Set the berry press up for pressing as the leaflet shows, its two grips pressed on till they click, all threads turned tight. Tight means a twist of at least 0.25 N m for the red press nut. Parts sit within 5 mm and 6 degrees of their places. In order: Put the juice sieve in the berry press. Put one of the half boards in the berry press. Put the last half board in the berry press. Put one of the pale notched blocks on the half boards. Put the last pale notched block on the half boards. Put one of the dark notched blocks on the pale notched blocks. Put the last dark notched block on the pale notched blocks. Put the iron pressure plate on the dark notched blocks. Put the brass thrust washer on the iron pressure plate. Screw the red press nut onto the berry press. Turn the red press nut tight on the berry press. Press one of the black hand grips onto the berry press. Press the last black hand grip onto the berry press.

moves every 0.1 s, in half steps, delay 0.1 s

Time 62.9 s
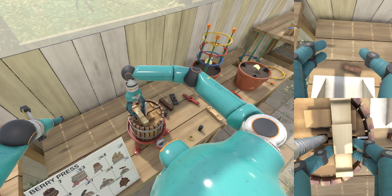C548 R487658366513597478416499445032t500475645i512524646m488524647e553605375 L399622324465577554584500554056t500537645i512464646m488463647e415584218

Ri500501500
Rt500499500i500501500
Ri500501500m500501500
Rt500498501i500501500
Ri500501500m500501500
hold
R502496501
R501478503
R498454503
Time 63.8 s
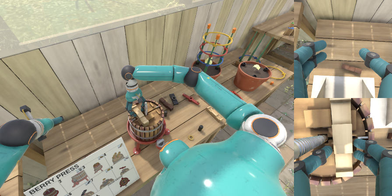C548 R487657366513597478416499445036t500473646i512526647m488526647e553604376 L399622324465577554584500554056t500537645i512464646m488463647e415584218

R497434505e495458497
R497426505t500496500i500504500m500504500e494452494
R498434503t500494500i500506500m500506500e494452494
R498452503e497456493
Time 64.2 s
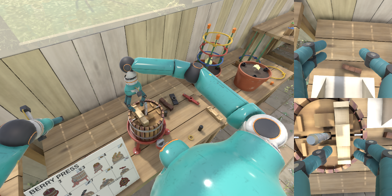C548 R486643367513597478416498445040t500471646i512528647m488528647e552595374 L399622324465577554584500554056t500537645i512464646m488463647e415583218

R499476502e499474497
R499490502e501490498
Ri500501500
hold
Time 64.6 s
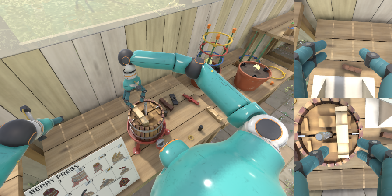C548 R486638367513597478416499446048t500467646i512532647m488532647e552591374 L399622324465577554584500554056t500537645i512464646m488463647e415583218

hold
R500502500500502500500
R497506505503506502500
R494512513505510503500
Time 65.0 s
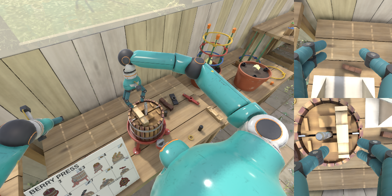C548 R486639368512597479415498447048t500467646i512532647m488532647e552592374 L399622324465577554584500554056t500537645i512464646m488463647e415583218

R490520518507516507500
R486526524510522509500
R484530530514526512500
R481534538514530515500
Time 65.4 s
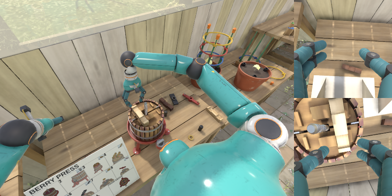C548 R483644373503599485408496460048t500467646i512532647m488532647e555594376 L399622324465577554584500554056t500537645i512464646m488463647e415583218

R478538543515536517500
R476540549517540521500
R475538555516542526500
R474538557516544530500
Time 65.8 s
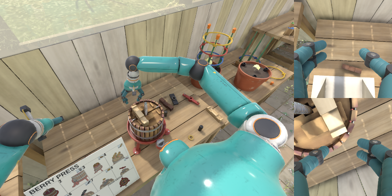C548 R477652383485599498402485486048t500467646i512532647m488532647e560598378 L399622324465577554584500554056t500537645i512464646m488463647e415583218

R472536559515544534500
R474530557512544539500
R476526554509544544500
R476520549506540548500
